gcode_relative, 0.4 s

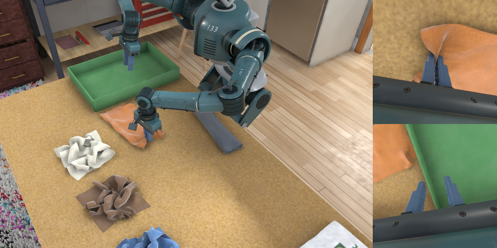R 435 -102 153, 17 -1 -99, -1 -100 1, 36. L 500 204 14, 1 -5 -100, 23 -97 5, 4. Base. Camera 868 1104 999, -37 -62 -69, -86 51 1

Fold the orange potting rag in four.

T2 G91 G1 X1.2 Y-10.2 Z40.0 A0.0 B0.0 C0.0 S4.9
